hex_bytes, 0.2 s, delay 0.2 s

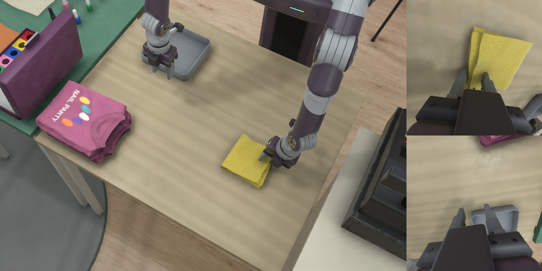R -132 1153 867, 1 100 0, -87 1 50, 45. L 207 1277 605, -27 95 16, -83 -32 47, 38. Base. Camera 1300, 0 88 48, 100 0 0

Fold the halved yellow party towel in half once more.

82B76E80C82280782184C80780B7B480080080099D800800800
